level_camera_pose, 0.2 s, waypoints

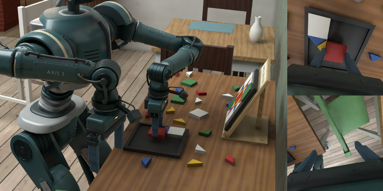R -75 598 967, 0 100 0, -42 0 -91, 110. L 64 765 1413, 0 100 -1, -26 0 -97, 54. Base. Camera 818, 1 41 91, 100 -2 0
R481649492500600500458500409110 L516691603500600499474500403054 B500500500

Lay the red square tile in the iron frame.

L516692604500600499474500403050
